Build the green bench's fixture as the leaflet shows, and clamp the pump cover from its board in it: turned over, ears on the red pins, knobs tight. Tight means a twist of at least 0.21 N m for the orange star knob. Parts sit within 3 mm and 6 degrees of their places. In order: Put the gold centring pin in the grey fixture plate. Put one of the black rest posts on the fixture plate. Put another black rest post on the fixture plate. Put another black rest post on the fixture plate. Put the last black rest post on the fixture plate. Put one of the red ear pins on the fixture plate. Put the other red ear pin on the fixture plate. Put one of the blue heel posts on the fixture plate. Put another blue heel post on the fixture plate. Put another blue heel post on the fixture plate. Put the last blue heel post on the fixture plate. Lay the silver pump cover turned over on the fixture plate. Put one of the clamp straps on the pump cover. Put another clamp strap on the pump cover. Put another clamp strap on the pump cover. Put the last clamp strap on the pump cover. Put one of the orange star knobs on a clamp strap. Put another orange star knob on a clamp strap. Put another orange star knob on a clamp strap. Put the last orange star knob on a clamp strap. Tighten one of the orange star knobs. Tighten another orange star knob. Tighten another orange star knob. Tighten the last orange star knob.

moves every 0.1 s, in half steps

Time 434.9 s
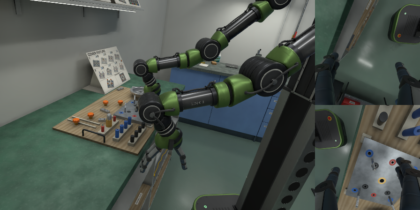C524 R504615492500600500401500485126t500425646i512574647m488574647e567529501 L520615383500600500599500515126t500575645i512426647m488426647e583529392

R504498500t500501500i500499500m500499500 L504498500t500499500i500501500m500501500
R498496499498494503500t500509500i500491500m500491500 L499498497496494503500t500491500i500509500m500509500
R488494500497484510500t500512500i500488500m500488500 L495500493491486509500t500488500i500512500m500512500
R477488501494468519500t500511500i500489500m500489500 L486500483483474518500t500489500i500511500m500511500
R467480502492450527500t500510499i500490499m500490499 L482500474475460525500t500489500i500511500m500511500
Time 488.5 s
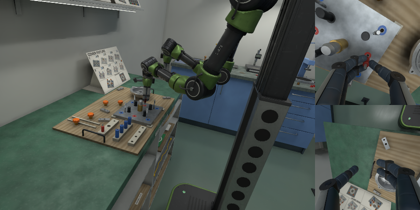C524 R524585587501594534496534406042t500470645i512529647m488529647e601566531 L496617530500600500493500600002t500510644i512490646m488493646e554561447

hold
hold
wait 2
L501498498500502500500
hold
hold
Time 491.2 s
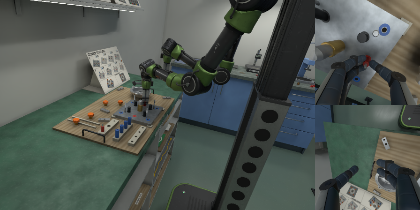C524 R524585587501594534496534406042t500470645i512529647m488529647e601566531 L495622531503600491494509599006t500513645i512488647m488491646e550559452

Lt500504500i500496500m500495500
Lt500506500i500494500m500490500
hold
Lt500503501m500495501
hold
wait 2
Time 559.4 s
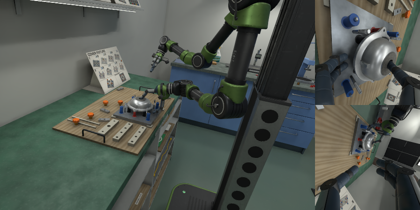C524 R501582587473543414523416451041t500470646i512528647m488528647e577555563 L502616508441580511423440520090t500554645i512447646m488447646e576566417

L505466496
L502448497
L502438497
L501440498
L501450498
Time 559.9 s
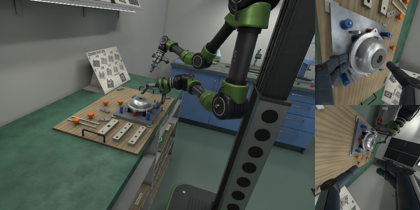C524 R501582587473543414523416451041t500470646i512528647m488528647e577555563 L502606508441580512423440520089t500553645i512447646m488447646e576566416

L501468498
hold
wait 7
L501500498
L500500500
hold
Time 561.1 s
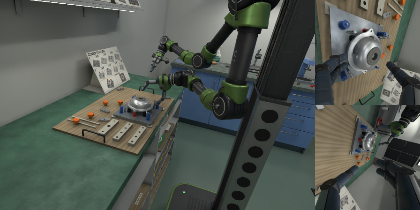C524 R501582587473543414523416451041t500470646i512528647m488528647e577555563 L502602508441580511423440520089t500553645i512447646m488447646e576566416

hold
hold
R512494495510498499500t500504500i500496500m500496500 L502476497
R524490490525494496500t500507498i500495499m500496499 L500448496
R543488485543490492500t500504500i500496500m500497500 L495408488501498498500
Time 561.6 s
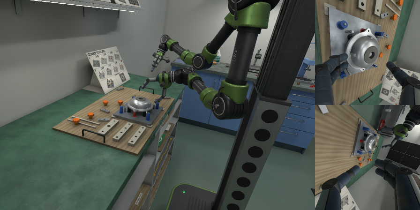C524 R503581586475550417523420445033t500475645i512525646m488525646e578556561 L502597508441580511423440520089t500553645i512447646m488447646e576566416

R556488478559488489500t500508498i500494499m500494499 L486384476503494499500
R567490474569486488500t500499500i500499500m500499500 L466378449507486499500
R573492472576484487500t500499500i500501500 L446392424512478500500
R576498471579482487500 L427426397516470500500
R576506471579482487500 L417456383518466501500
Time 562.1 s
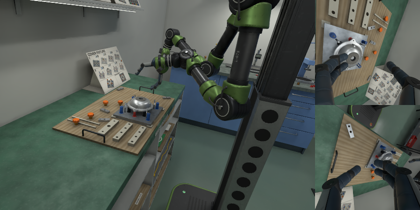C524 R518581582488587453525456414031t500476645i512524646m488523646e587563547 L491576494441580510420440505089t500553645i512447646m488447646e578566416

R574526470577482486500 L410482374518462501500
R572548474572484485500 L407494370518462501500
R560574479561486488500 L407498370520460502500
R547592485546490491500 L407500370520460502500
R528604491528492495500 L406500372520460502500
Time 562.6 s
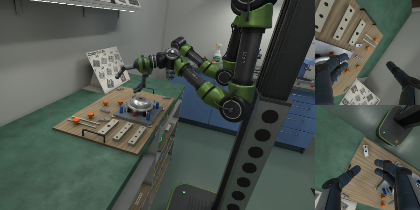C524 R531594579499600496533497406032t500475645i512524646m488523646e608566529 L471574467439579504423442474089t500553645i512447646m488447646e583566416

R515608494 L405502374518462501500
R505608498504498500500 L405500374518462501500
R503604499502500501500 L406502372518462501500
R503590499 L406500369518460501500
R504568497 L406500369519460499500
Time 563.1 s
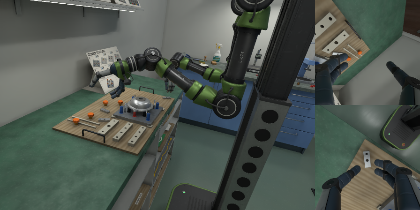C524 R532615579501600500534500406032t500475645i512524646m488523646e616566526 L453574442439579499432447448089t500553645i512447646m488447646e576566423

R502540497 L406498369519460499500
L406500372521460500500
L406500372520460502500
L406500372518462501500
L410498374518462501500
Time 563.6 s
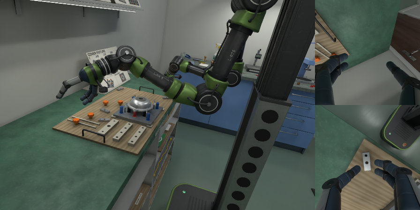C524 R532620578500600500534500406032t500475645i512524646m488523646e616566525 L430574412440580493453458422089t500553645i512447646m488447646e556565426

L414500383516464500500
L432500405513470501500
L449500431509478500500
L473500462
L489498482503494499500
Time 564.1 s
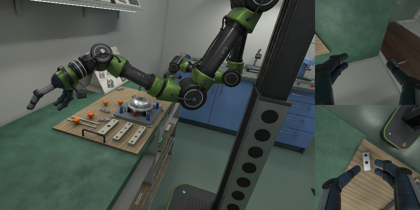C524 R532620578500600500534500406032t500475645i512524646m488523646e616566525 L418575395442581490467465412089t500553645i512447646m488447646e539560422

L499498497
hold
hold
R502500501
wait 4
R503500504 L503498502
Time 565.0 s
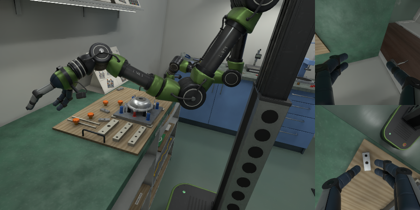C524 R532620578500600500534500406032t500475645i512524646m488523646e616566525 L418575395443581490467466412089t500553645i512447646m488447646e538560422

hold
L503498502
L503498502
hold
hold
R502518501
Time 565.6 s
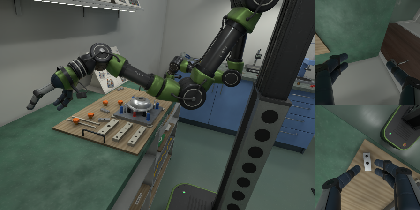C524 R532620579500600500534500406032t500475645i512524646m488523646e616566525 L418575395443581490467466412089t500553645i512447646m488447646e539560422

R500536500t500503500i500496500m500497500
R500550500t500509500i500490500m500496500
R500548500t500504500
R502532501t500504500i500495500m500496500
R502516501t500503500i500497500m500496500
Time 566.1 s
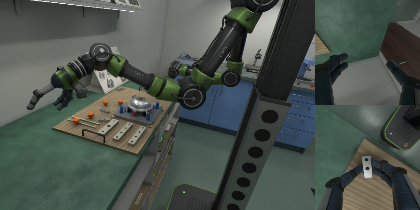C524 R532628579500600500534500406020t500481645i512517647m488520646e616566525 L418575395443581490467466412089t500553645i512447646m488447646e539560422

Rt500504500i500500499m500496500
Rt500501500i500499500m500499500
Rt500503499i500497499m500499500
R502498501t500505498i500494499m500497499
R503482499t500508497i500492498m500494498
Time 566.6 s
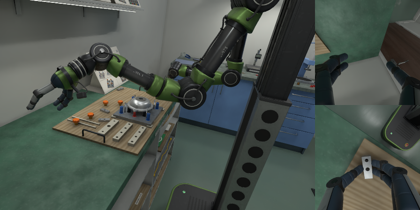C524 R532629579500600500534500406018t500483645i512517647m488517646e616566526 L418575395442581490467466412089t500553645i512447646m488447646e539560422

R503460499t500507497
R501424498t500508497i500492497m500494498
R499398493
R488392464500496500500t500507498
R474406428500494500500
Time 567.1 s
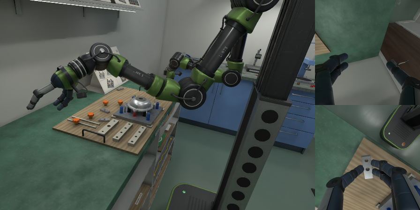C524 R531612576500600500535501406016t500483645i512516646m488517646e616566526 L418575395442581490467466412089t500553645i512447646m488447646e539560422

R461436393498492499500
R453462375498492499500
R450482364498492499500
R449494362499492502500
R450498364499490502500
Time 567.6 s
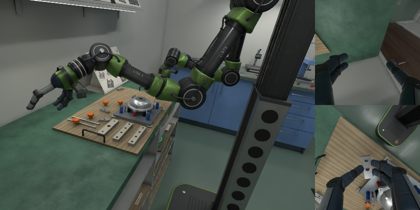C524 R520605549500600501540501408016t500483645i512516646m488517646e613566529 L418575395443581490467466412089t500553645i512447646m488447646e539560422

R452500368497490501500
R455504376498492499500
R459508388498494499500
R467514411497494501500
R478516437
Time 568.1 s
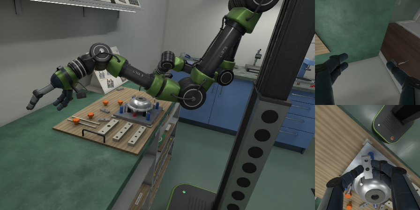C524 R511607525500600501545501411016t500483645i512516646m488517646e603566529 L418575395443581490467466412089t500553645i512447646m488447646e539560422

R489514466
hold
hold
hold
hold
hold
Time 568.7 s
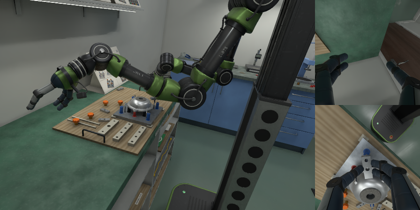C524 R510608522500600500546500411016t500483645i512516646m488517646e601566528 L418575395443581490467466412089t500553645i512447646m488447646e539560422

hold
R503500502
R505502503498504499500
R504504505498506499500
R505506503
R503510502
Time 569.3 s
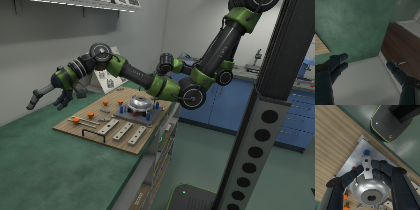C524 R510609523500600499544499410016t500483645i512516646m488517646e601566528 L418575395443581490467466412089t500553645i512447646m488447646e539560422

R503512502
R502512501
R502510501
R502510501
R503510502
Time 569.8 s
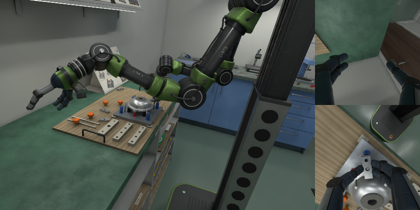C524 R510612523500600499544499410016t500483645i512516646m488516646e601566528 L418575395443581490467466412089t500553645i512447646m488447646e539560422

R503512502
R504512500
R503512499
R503510499
R503508502
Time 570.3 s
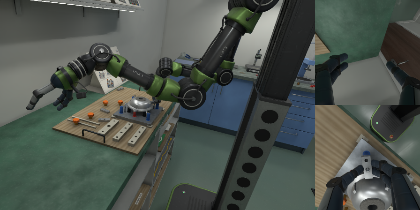C524 R510615522500600499543499410016t500483645i512515646m488516646e602566528 L418575395443581490467466412089t500553645i512447646m488447646e539560422

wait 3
Rt500504499i500497499m500497499
Rt500501500i500500501m500500501
Rt500498500i500502500m500502500
Rt500497500i500503500m500503500
hold
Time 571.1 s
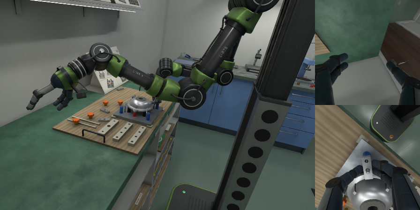C524 R511615523500600499544499410021t500481645i512518647m488519646e602566528 L418575395443581490467466412089t500553645i512447646m488447646e539560422

R502500501
Rt500499500i500502500
Rt500499500
Rt500499500
Rt500499500
R502486501
R502466501m500501500
R489446516500496500500
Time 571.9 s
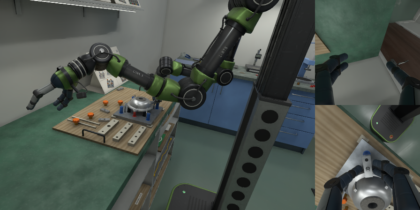C524 R510612523500600499544499410025t500479645i512520647m488520646e602566528 L418575395443581490467466412089t500553645i512447646m488447646e539560422

R463438546500490500500
R434448578500484500500t500496500i500504500m500504500
R412466604500480500500
R401484619502476501500
R396494625502476501500
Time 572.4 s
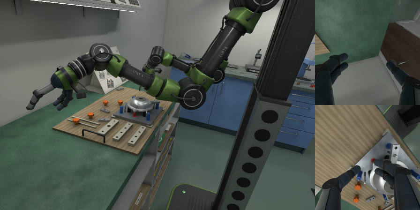C524 R496604538501600499554498416032t500475645i512523647m488524646e590565529 L418575395443581490467466412089t500553645i512447646m488447646e539560422

R396498625502474501500
R396498625502476501500
R398496626503474502500
R398496626503474504500
R396498625501474503500
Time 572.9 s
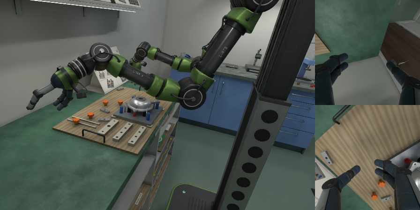C524 R471604568501600500570499429033t500475645i512524647m488524646e569558537 L418575395443581490467466412089t500553645i512447646m488447646e539560422

R396498625501476503500
R398498622501476503500
R403498616501476503500
R418498598501480503500
R437498577501484503500
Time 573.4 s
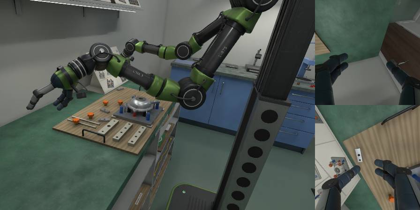C524 R450604593502600500581499441033t500475645i512524647m488524646e547541551 L418575395443581490467466412089t500553645i512447646m488447646e539560422

R459498548501490503500
R480498523
hold
hold
hold
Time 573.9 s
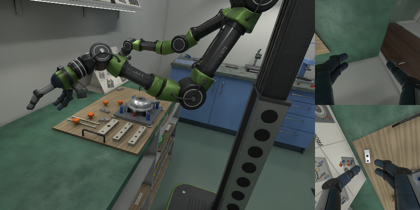C524 R446604597501600500583500444033t500475645i512524647m488524646e540533556 L418575395442581490467466412089t500553645i512447646m488447646e539560422

hold
hold
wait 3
R505502498 L503502499
R505514498e497514501 L503516499e497516501
R504534500e496530500 L503534499e497534501
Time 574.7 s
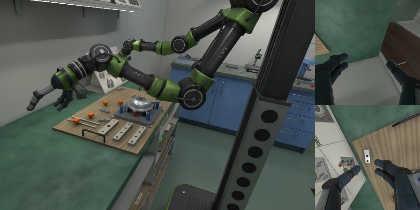C524 R446606597500600500583500444033t500475645i512524647m488524646e540534556 L418576395442581490467466412089t500553645i512447646m488447646e539560422

R503552499e495544502 L503552499e497550501
R502562501e492544502 L502560501e500554500
R503560499e492544502 L502562501e500554500
R503554499e495546502 L502556501e499552502
R503540499e497550501 L503542499e496550500
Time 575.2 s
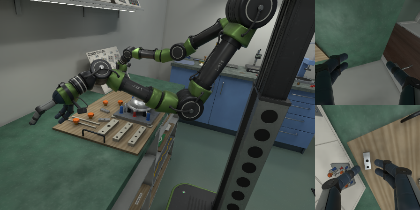C524 R446617597501600500583500444033t500475645i512524647m488524646e540544556 L418588395443581490467466412089t500553645i512447646m488447646e539572422

R503524499e498538499 L503524499e493538501
hold
hold
hold
hold
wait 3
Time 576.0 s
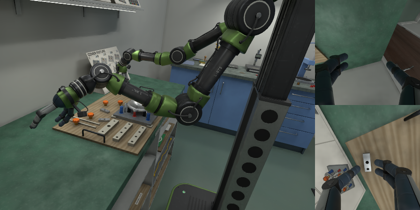C524 R446621597500600500583500444033t500475645i512524647m488524646e540550556 L418591395442581490467466412089t500553645i512447646m488447646e539577422

hold
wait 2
R503516499
R501534498t500504500i500496500m500496500
R502546497500498500500t500510500i500495500m500490500
R501544498t500504500i500495500
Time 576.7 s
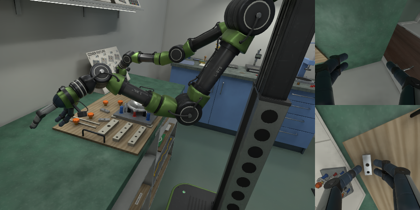C524 R446626597501600500583499444023t500480645i512521647m488519647e539548556 L418591395443581490467466412089t500553645i512447646m488447646e539577422

R503530499t500505500i500495500m500495500
R503514499501500503500t500503500i500495500m500497500
R504502497t500501500i500499500m500499500
Rt500503499i500498499m500496499
Rt500506497i500496498m500494498
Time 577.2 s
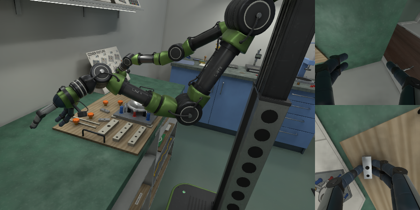C524 R446629597500600500583500445018t500482645i512517646m488516647e537546557 L418591395442581490467466412089t500553645i512447646m488447646e539577422

R503496499t500508497i500495498m500493498 L502498501
R503478499
R503452499i500494499m500492498
R506412494
R510384483500502500500i500494498
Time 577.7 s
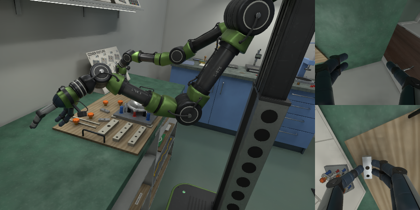C524 R445620596500600500583501444016t500483645i512516647m488515647e540550556 L418591395443581490467466412089t500553645i512447646m488447646e539577422

R518386444500508500500
R528408401500514500500
R537446365501520498500
R538472350499524497500
R539490343499524497500
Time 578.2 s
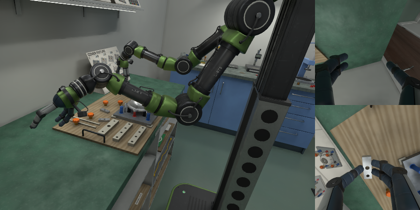C524 R451606576499600501577501436016t500483645i512516646m488515647e548561544 L418591395443581490468466412089t500553645i512447646m488447646e539577422

R539496343498524499500
R540500342500524500500
R540500342500524500500
R540500342498524499500
R539500343498524499500
